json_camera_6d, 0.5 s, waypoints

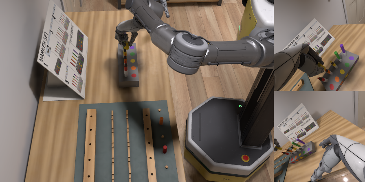R 100 -386 1588, -10 97 -22, -88 2 47, 104, tips 9 -10 133, 25 112 135, 6 113 135, -11 113 131. L -43 -215 1366, 1 63 78, 96 22 -18, 7, tips 16 -38 135, 25 -60 136, 7 -62 135, -12 -47 60. Base. Camera 1145, 0 -62 -78
{"right": {"position": [0.100, -0.386, 1.588], "rotation": [-0.458, -0.244, -0.855, -0.883, 0.018, 0.468], "gripper": 0.104, "thumb": [0.009, -0.010, 0.133], "index": [0.025, 0.112, 0.135], "middle": [0.006, 0.113, 0.135], "ring": [-0.011, 0.113, 0.131]}, "left": {"position": [-0.043, -0.215, 1.366], "rotation": [0.288, -0.748, 0.598, 0.958, 0.221, -0.184], "gripper": 0.007, "thumb": [0.016, -0.038, 0.135], "index": [0.025, -0.060, 0.136], "middle": [0.007, -0.062, 0.135], "ring": [-0.012, -0.047, 0.060]}, "base": [0.000, 0.000, 0.000]}

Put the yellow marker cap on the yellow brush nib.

{"right": {"position": [0.100, -0.386, 1.588], "rotation": [-0.457, -0.245, -0.855, -0.884, 0.017, 0.468], "gripper": 0.104, "thumb": [0.009, -0.010, 0.133], "index": [0.025, 0.112, 0.135], "middle": [0.007, 0.113, 0.135], "ring": [-0.011, 0.113, 0.131]}, "left": {"position": [-0.056, -0.237, 1.403], "rotation": [0.317, -0.743, 0.589, 0.948, 0.253, -0.192], "gripper": 0.000, "thumb": [0.015, -0.049, 0.131], "index": [0.025, -0.054, 0.134], "middle": [0.006, -0.057, 0.132], "ring": [-0.012, -0.047, 0.060]}, "base": [0.000, 0.000, 0.000]}
